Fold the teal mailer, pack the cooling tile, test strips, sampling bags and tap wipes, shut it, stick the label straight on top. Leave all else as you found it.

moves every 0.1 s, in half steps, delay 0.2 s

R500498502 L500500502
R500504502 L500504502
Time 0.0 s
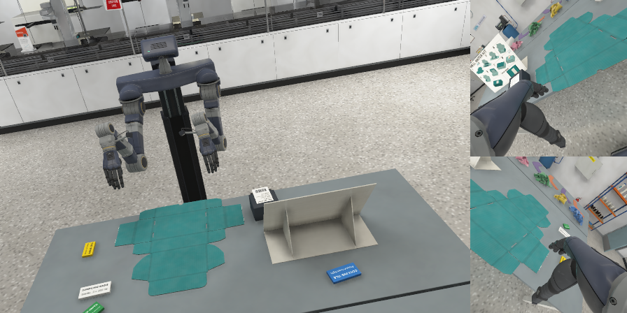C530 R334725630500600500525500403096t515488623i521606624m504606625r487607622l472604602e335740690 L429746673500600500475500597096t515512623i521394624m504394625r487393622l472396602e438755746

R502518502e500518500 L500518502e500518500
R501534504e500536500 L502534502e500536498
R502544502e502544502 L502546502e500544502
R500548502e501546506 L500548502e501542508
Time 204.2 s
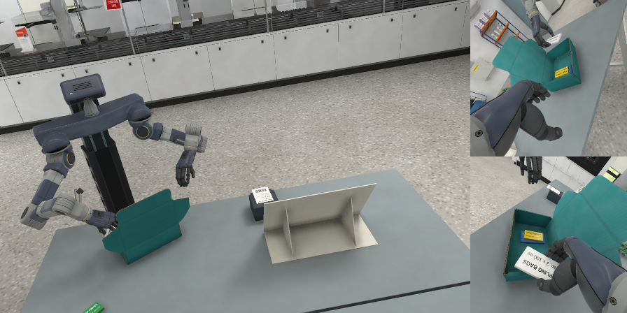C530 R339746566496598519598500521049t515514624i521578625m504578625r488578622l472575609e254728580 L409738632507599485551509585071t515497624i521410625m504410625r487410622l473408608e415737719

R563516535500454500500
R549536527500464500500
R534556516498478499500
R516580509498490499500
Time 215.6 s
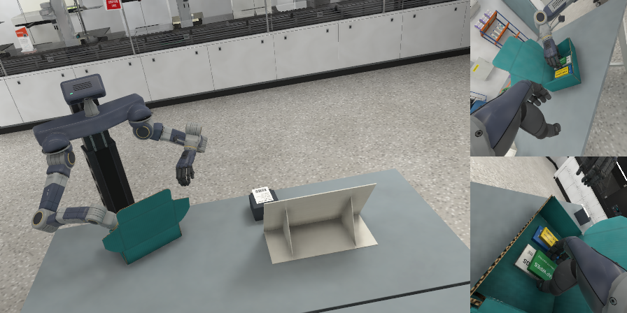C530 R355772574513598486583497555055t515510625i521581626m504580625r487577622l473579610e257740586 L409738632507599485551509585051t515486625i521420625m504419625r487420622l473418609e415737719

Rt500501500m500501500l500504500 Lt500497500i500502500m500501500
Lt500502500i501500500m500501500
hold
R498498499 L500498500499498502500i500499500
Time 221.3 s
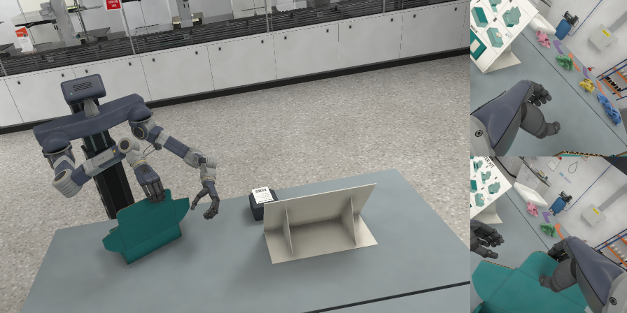C530 R394709561513597480555476420027t515524625i521564626m504567625r487567622l473575610e299693583 L428737569439538430421477556050t515486624i521421626m504420625r487420622l473418609e411741689

Rt500506500i500493500m500495500r500494500l500496500
Rt500506500i500493500m500495500r500494500l500496500
Rt500505500i500493500m500495500r500494500l500495500 L495498502
Rt500506500i500494500m500495500r500494500l500495500 L492496503
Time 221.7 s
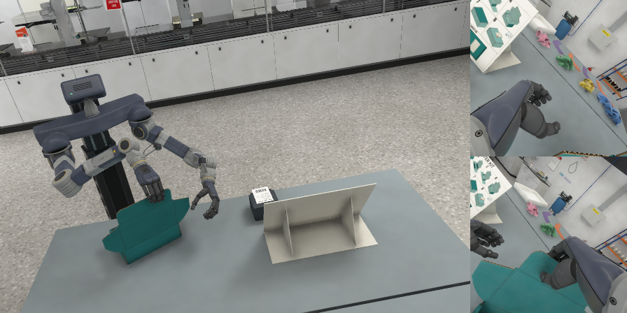C530 R394709562513597480555476420013t515531625i521556626m504561625r487560622l472570610e299693583 L428737569439538430421477556050t515486624i521421626m504420625r487420622l473418609e411741689

Rt500503500i500497499m500495500r500494500l500494500 L491496505
Rt500501499m500495500r500495500l500494500 L491496505
Rm500495500l500494500 L491498505
Rt502522493i499490496m500497498r500494499l500488500 L491498505
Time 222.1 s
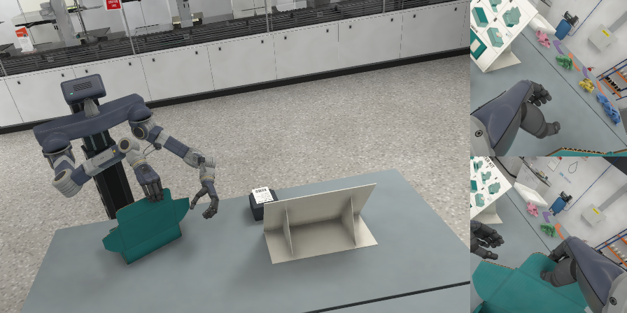C530 R394709562513597480555476420007t515530625i521551626m504554626r487553622l472563610e299693583 L427736570439538430421477556050t515486624i521421626m504420625r487420622l473418609e410742690

R496508500t504538485i498483493m500494496l500488500 L491496505
R495512502t506548475i498478489m501492494
R495512502t506544476r502494497l501496499 L495498502
Rt506543476i497479489r502493497l502496498
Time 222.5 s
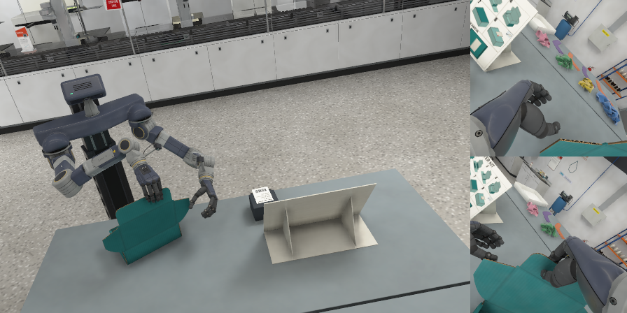C530 R394709562513597480555476420000t515535625i522547625m504549623r487549622l471551610e299693582 L426736571439538430421477556050t515486624i521421626m504420625r487420622l473418609e410742690

Rm500494497
hold
hold
hold
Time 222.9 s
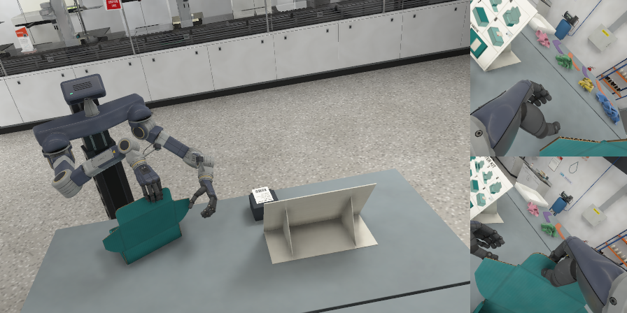C530 R394710562513597480556476420000t515536624i521547625m505549623r487548622l471551610e299694582 L426736571439538430421477556050t515486624i521421626m504420625r487420622l473418609e410743690

L486494512
L475490524502500501500
L466486534
Rr502492496 L460482538e496510531
L452478532499504502500
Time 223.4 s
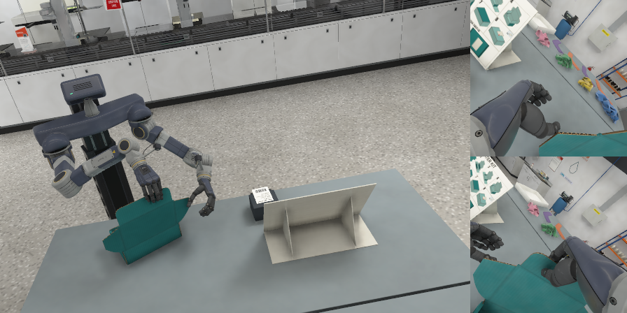C530 R394710562513597480556476420000t515536624i521547625m505549623r487548622l471551610e299694582 L423735575439538430421476556049t515485624i521421626m504420625r487420622l473418609e409745694

L444480520499508502500
L441484501499512502500t500503500
L443486485498518504500t500505500
L448490470496520505500t501506500
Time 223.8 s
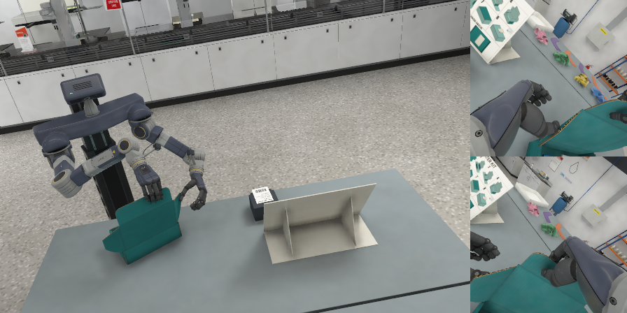C530 R394710562513597480556476421000t515536624i521547625m505549623r488548622l471551610e298693582 L412731581437537432423476559046t514482624i521421626m504420625r487420622l473418609e408747697

L454494459496522505500
L465496455496522505500t503506501
L475500457498520504500
L487502473499512502500
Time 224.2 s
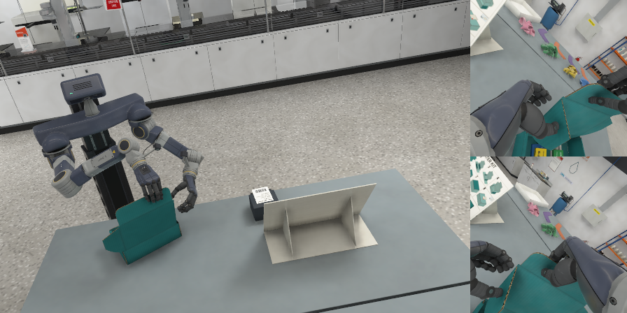C530 R394710562513597480556476421000t515536624i521547625m505549623r488548622l471551610e299694582 L402729574425533442434475571051t513487624i521421626m504420625r487420622l473418609e408744689

Lt503500500
Lt503498500
Rt506542477i498480490r502492495l503497499 Lt503497500
Lt502500500i500504500m500504500r500504500l500503500
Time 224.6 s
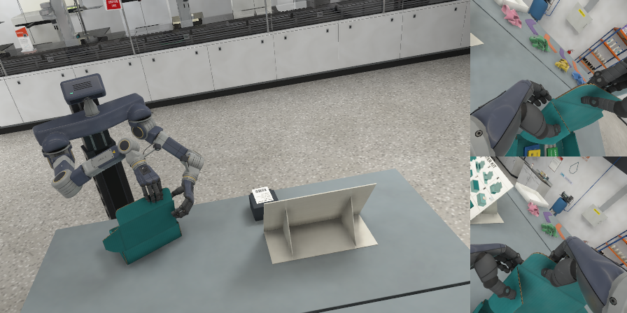C530 R394710562513597480556476421000t515536624i521547625m505549623r488548622l471551610e299694582 L399729570420532448441475576054t514490625i521421626m504420625r487420622l473418609e408743686

L496498498t501500500i500505500m500505500r500505500l500504500
L494498498i500505500m500505500r500505500
L493498497i500506500m500505500r500505500l500504500
L493498497t501500500i500506500m500505500r500505500l500504500
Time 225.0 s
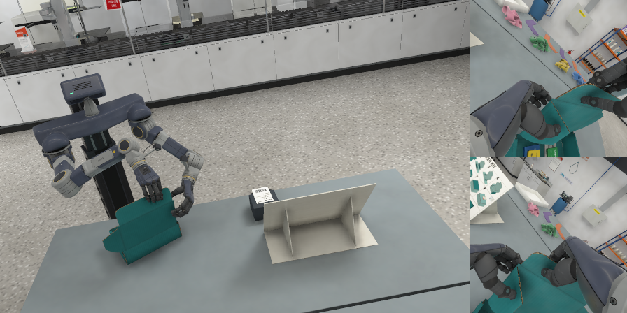C530 R394710562513597480556476421000t515536624i521548625m505549623r488548621l472551610e298694582 L399729570421532448440475576050t514490624i521426626m504425625r487424622l473421609e408743686

L494498500500500500500i500506500m500505500r500505500e504494500
L494498500i500506500m500505500r500505500l500504500
L494496498500500500500i500506500m500505500r500505500l500504500
Lt501499500i500506500m500505500r500506500l500504500
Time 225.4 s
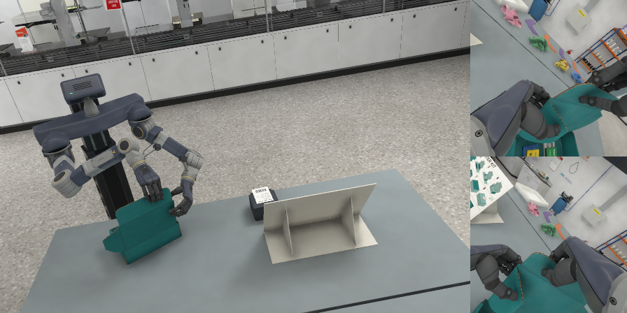C530 R394710562513597480556476421000t515536624i521548625m505549623r488548621l472551610e298694582 L398729570420531448440475576043t514490624i521433626m504431625r487431622l473426609e409742686

L494498498t501499500i500506500m500505500r500505500l500504500
L494498498500500500500i500506500m500505500r500506500l499505500
L492498499i500506500m500505500r500506500l499505500
L494498500i500506500m500505500r500506500l500505500
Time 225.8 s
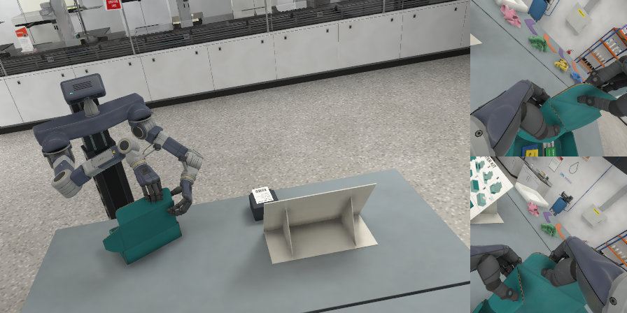C530 R394710562513597480556476421000t515536624i521548625m505549623r488548621l472551610e298694582 L397729569420531448441475577036t514490624i521441626m504438625r487437622l473431609e409742685

L494498498i500502499m500505500r500506500l500506500
L493498497500502500500i500501499m500505500r500506500l500506500
L490496498m500505500r500501499l500506500
Rt507541477i498481490r501492495 Lt502486499i500506498m500502499r500503499l500509500
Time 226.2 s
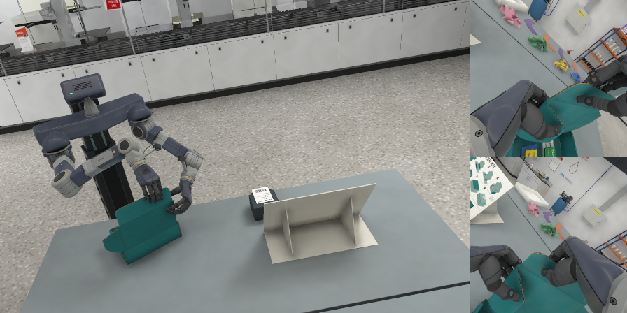C530 R394710562513597480556476421000t515536624i521548625m505549623r488548621l472551610e298694582 L397728569420531449441475577032t514490624i521443626m504443626r487444622l472438610e409742685

Lt503469495i499514495m500505497r501505498
Lt505456488i499522490m501510494r501506498
Lt504462486i498523488m501512493r501508497l502505498
Lt503472488i499523489m501514494r501507497l502505498
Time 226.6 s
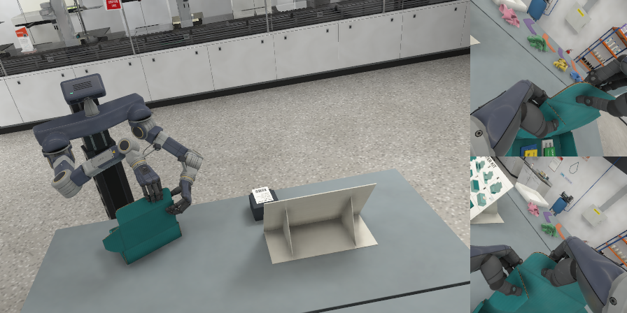C530 R394710562513597480556476421000t515536624i521548625m505549623r488549621l472551610e298693582 L397728568420531449441475577005t516467622i520448624m504446624r488446621l472446610e409741685

Lt502474488i499526488m500515494
Lt502473487i497527488m499515494r501506497l502503499
Lt502472487l502503499
Li497526486
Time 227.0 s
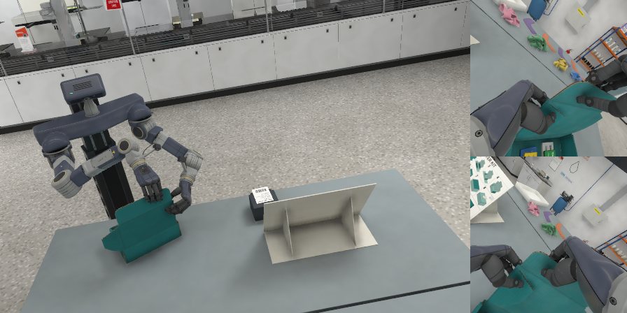C530 R394710562513597481556477420000t515536624i521548625m505549623r488548621l472551610e298694582 L397729568420531449441475577001t516466622i521450625m508450625r488449621l473448609e408742685

Lt501478491i498520490m498511494r501504499l501502499
Lt500492497i499507497m499503498r500501500l501500500
Lt500501500i500499500m501499500r500499500l500499500
Rt506541478i498481491m500493496r501493496l502496498 Lt500502500i501498500m501498500r500497500l500497500
Lt500503500i500497500m501497500r500496500l499496500
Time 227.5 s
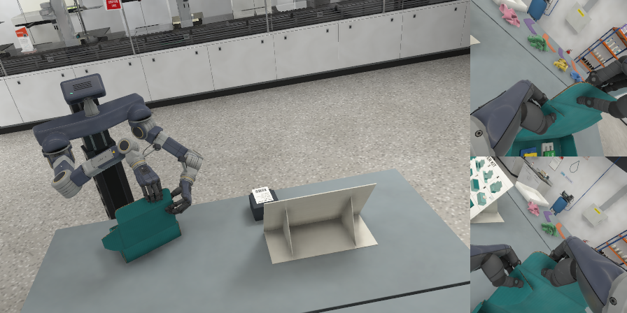C530 R394710562513597481556477420000t515536624i521548625m505549623r488548621l472551610e298694582 L397729568420531449441475577003t516467622i521449626m507449625r488448621l473448609e408742685

Lt500504500i500497500m501497500r500496500l500496500
Lt500512501i500482498m500488499r500485501l501486500
Lt500517502i500479499m499482499r500488500l500482500
Lt500516502i500482498m496486499r500489500l500486500
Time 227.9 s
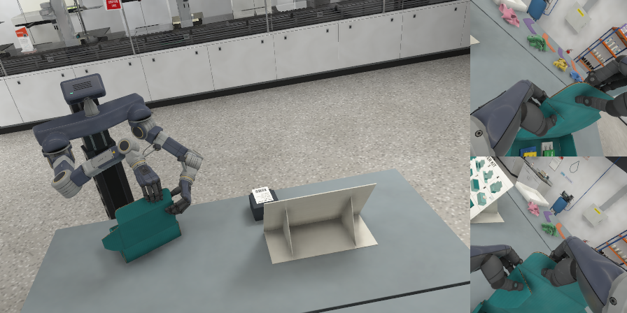C530 R394710562513597481556477420000t515536624i521548625m503549623r487548621l472550609e298694582 L396728569420531449441475577018t515474622i521441626m508441626r488441621l472441609e409742685

Lt500512501i500494500m497492500r500493500l500492500
Li500502500m498498500
Lt500502500m499500500
Lt500499500
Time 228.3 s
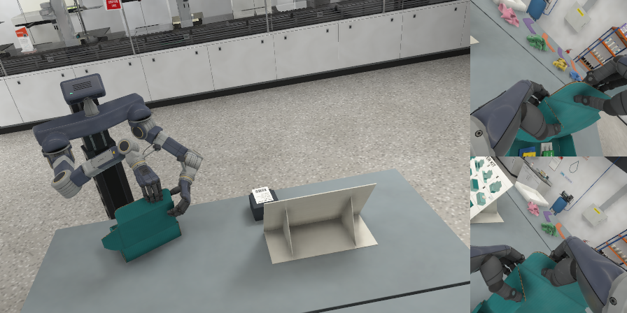C530 R394710562513597481556477420000t515536624i521548625m503549623r487548621l472550609e298694582 L396728569420531449441475577050t515491624i521426625m505427625r488428622l472426609e409741685

Lt500497500
L499500502t500496500
L510498513t500495500
L526498526t500494500
L543498537t500494500
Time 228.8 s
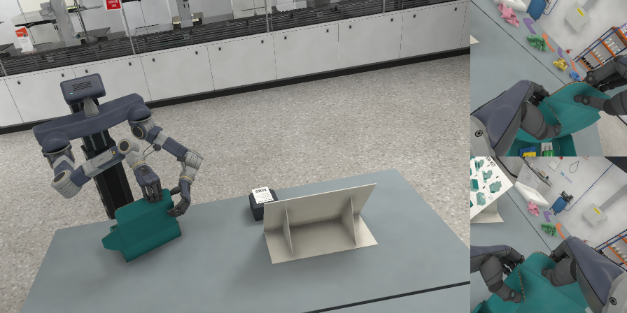C530 R394710562513597481556476420000t515536624i521548625m503549623r487548621l472550609e298694582 L397728570420531449441475577047t515489624i521428625m504427625r488427622l473425609e409742685

L552498546t500495500
L560498549e512498529
L555498545t500497500e512494524
L532500526t500496500e505496513
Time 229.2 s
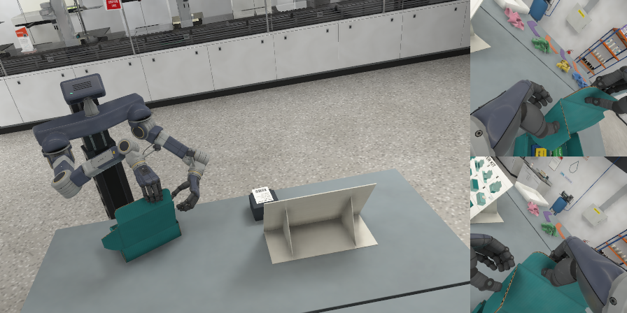C530 R394710562513597481556476420000t515536624i521548625m503549623r487548621l472550609e298694582 L409728579420531449441475577041t515484624i521428625m504427625r488427622l473425609e410742692

L510500508t500496500
hold
Rt506540479r503493496l501497499
Rt504531486i498486493m501494496r502494497l501498499
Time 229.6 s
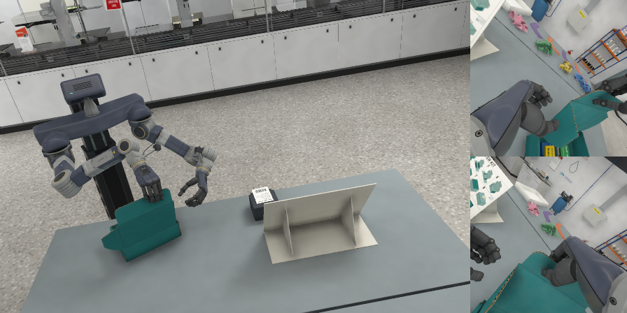C530 R394710562513597481556476420000t515536624i521548625m503549623r487548621l472550609e298694582 L413728582420531449441475577037t515480624i521428625m504427625r488427622l473425609e411742694

R500500500t501511497i500495498m501498499r500498499l500499500
R500498500t500499500i499501500m500501500r499501500l500501500
R500498500t499498499i498502500m500502500r499502500l499502500
R500498500t500498499i499503500m499503500r499504500l500504500
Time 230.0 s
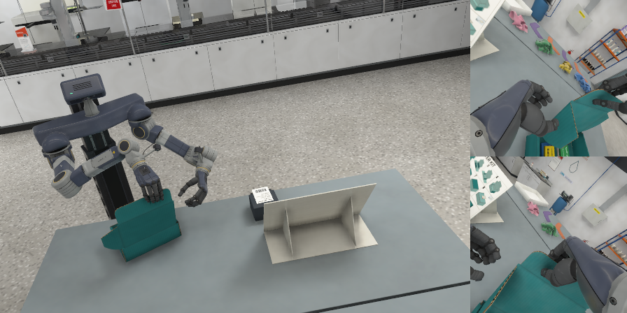C530 R394710562513597481555477420000t515534625i522549625m504549623r487549621l471551610e299694582 L413728582420531449441475577037t515479624i521428625m504427625r488427622l473425609e411742694

R500494500t500497499i500504500m499504500r499505500l501502499
R498486499t500490500i500518500m500513502r499517501l502516499
R502466494t501481500i500523500m500521502r500518500l502524499
R505446489t500482500i499520500r501518500l500522501 L497494501501500498500
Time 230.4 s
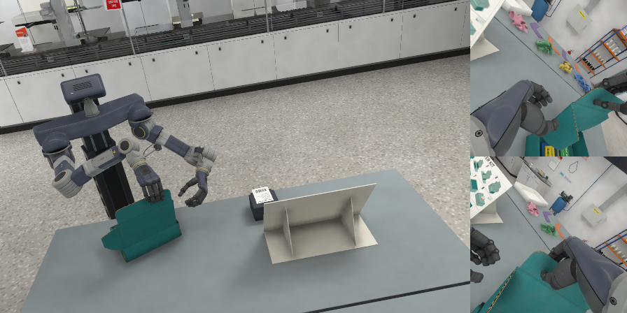C530 R394709561513597480555476420012t515529624i521556625m503556623r486557621l472557609e299693582 L413728582420531449441475577037t515479624i521428625m504427625r488427622l473425609e411742694

R505436489t500491500i500514500m501516501r502512500l500513500 L505468498504502484500
R498440484501502498500r501510500l500507500 L513442495508502471500
R462460467508504490500r501506500e469486485 L516430494510502465500
R420480447517506481500i500501500l500502500e420512458 L516430494510502465500
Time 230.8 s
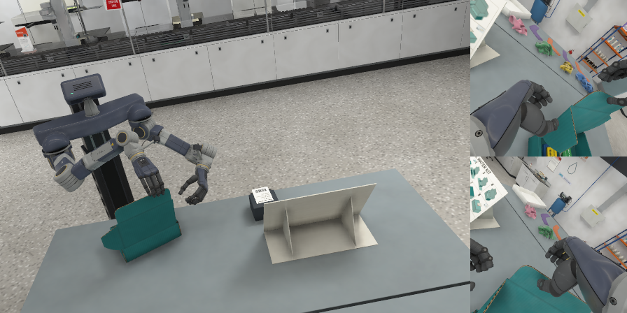C530 R396696558513597480555476420050t515513624i521578625m503577625r487576621l472580609e302686585 L415722582423542451439479577037t515479624i521428625m504427625r488427622l473425609e415735691

R399490436520508478500 L505434487510502465500
R398492438520508478500 L496442483511504463500
R403490442520508478500 L487450479511504463500e510424470
R405492443519508480500 L476458475510502465500e504430469
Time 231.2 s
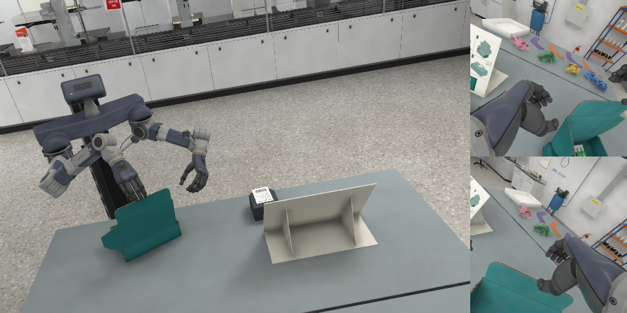C530 R377693546528596492547480414050t515514624i521579625m504579625r488579621l472582609e283691576 L418709579437565457437490577037t515479624i521428625m504427625r488427622l473425609e421718686

R405492443519508480500 L468464474510502465500
R405496443521508481500e429530494 L463468469510502465500
R408502446521508481500 L462468467510502465500
R409512453520508478500 L461468469508504464500
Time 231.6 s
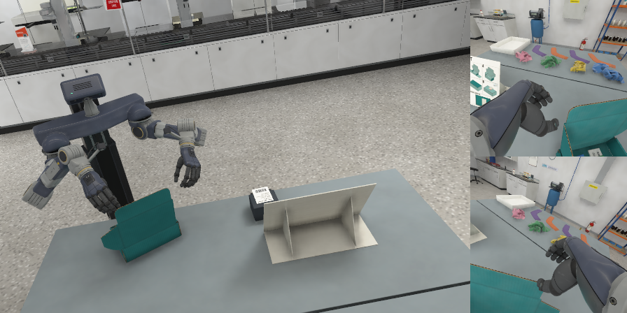C530 R356692533543590504538486409050t515514624i521579625m504579625r488579621l472582609e265699574 L413701573457583464437501578037t515479624i521428625m504427625r488427622l473425609e421703678

R416534467521510476500 L460470470508504464500
R423554481523510477500 L458472470510502465500
R430570492523508475500 L448478463509502469500
R433582500523510475500e450596538 L437486459506502474500e458456446
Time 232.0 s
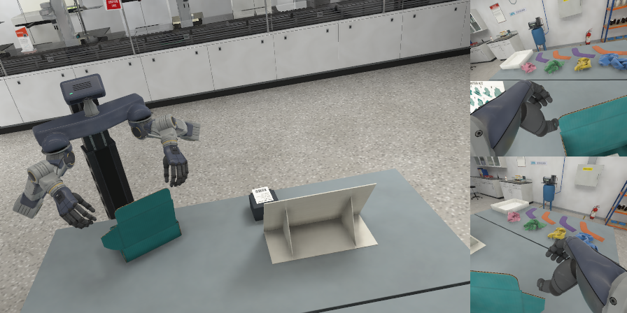C530 R338698526559580515530496405050t515514624i521579625m504579625r488579621l472582609e252713576 L405695566480594472441512580037t515479624i521428625m504427625r488427622l473425609e415691668

R436586502525510476500e455594546 L424496453507502479500e450462442
R441584501523510475500e470590552 L414500451506502481500
R458580491523508475500e487574547 L409504449504502480500
R481576477523508477500e503554534 L409506447504500480500
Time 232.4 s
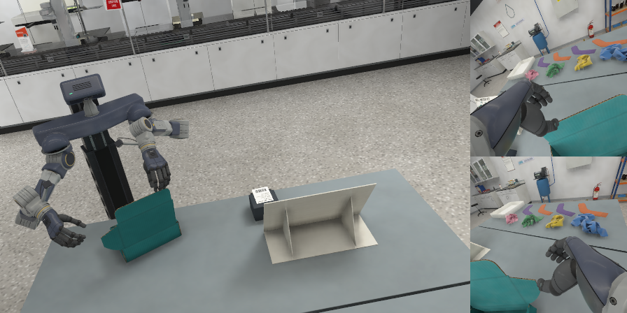C530 R324717526575562523523508403050t515514624i521579625m504579625r488579621l472582609e242734587 L389694555497597477445517582037t515479624i521428625m504427625r488427622l473425609e403682655

R512568460519508480500 L411506448503500482500
R539560449516506483500 L418504453502502484500
R556550454514506486500 L450502475502502490500
R568538468512506488500 L484500496
